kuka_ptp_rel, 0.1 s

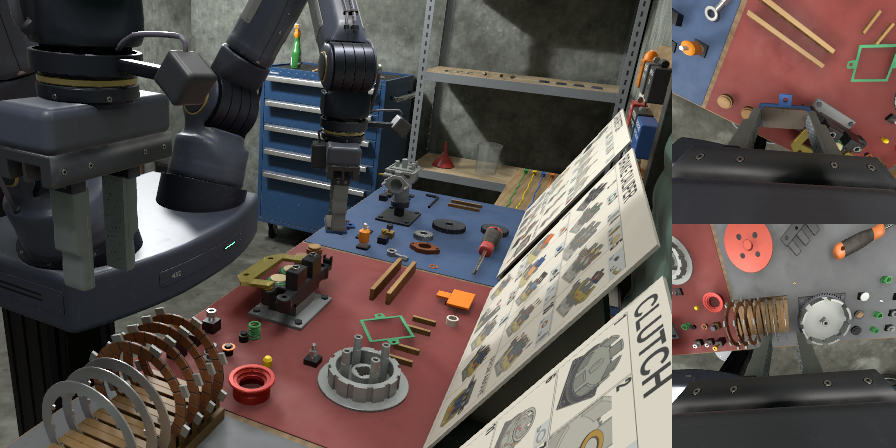R joints 5 7 -19 95 -17 71 -19, 380 -418 223, 0 0 -100, 0 -100 0, 30. L joints -18 26 11 117 -30 51 77, 362 76 113, 0 1 -100, 46 -89 0, 56. Torso joints 531. Base. Camera 687 -714 411, -36 87 -34, 91 40 8

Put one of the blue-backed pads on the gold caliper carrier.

L: PTP_REL {A1 -2.59, A2 2.22, A3 1.91, A4 -1.03, A5 -0.34, A6 0.37, A7 -1.49}
L: GRIP(47.6)
